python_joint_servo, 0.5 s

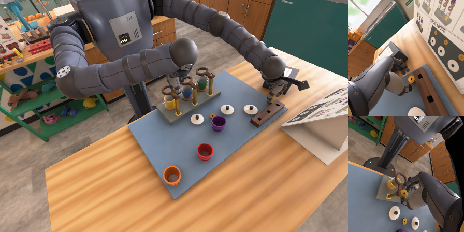R joints 86 15 -77 73 118 -103 -96, 484 -18 177, 6 3 -100, -94 35 -5, 18, tips 15 31 124, 24 64 125, 6 63 125, -10 43 56, -22 42 51. L joints 79 18 -81 36 44 -96 107, 699 343 53, 0 0 -100, 0 -100 0, 36, tips 15 -21 124, 24 -72 125, 6 -72 126, -10 -40 66, -21 -39 60. Torso joints 701. Base. Camera 860 -269 589, -54 32 -78, 61 78 -10
right.servo_j([1.507, 0.263, -1.351, 1.280, 2.062, -1.801, -1.673])
right.gripper.move(0.018)
right.move_thumb(0.015, 0.031, 0.124)
right.move_index(0.024, 0.064, 0.125)
right.move_middle(0.006, 0.063, 0.125)
right.move_ring(-0.010, 0.043, 0.056)
right.move_little(-0.022, 0.042, 0.051)
left.servo_j([1.372, 0.322, -1.415, 0.630, 0.765, -1.670, 1.868])
left.gripper.move(0.036)
left.move_thumb(0.015, -0.021, 0.124)
left.move_index(0.024, -0.072, 0.125)
left.move_middle(0.006, -0.072, 0.126)
left.move_ring(-0.010, -0.040, 0.066)
left.move_little(-0.021, -0.039, 0.060)
torso.move(0.701)
base.move(0.000, 0.000, 0.000)

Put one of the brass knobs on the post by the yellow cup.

right.servo_j([1.495, 0.263, -1.354, 1.280, 2.051, -1.793, -1.681])
right.gripper.move(0.003)
right.move_thumb(0.017, 0.043, 0.121)
right.move_index(0.023, 0.057, 0.123)
right.move_middle(0.006, 0.059, 0.123)
right.move_little(-0.021, 0.042, 0.051)
left.servo_j([1.372, 0.318, -1.415, 0.620, 0.764, -1.667, 1.865])
left.gripper.move(0.035)
left.move_ring(-0.010, -0.040, 0.067)
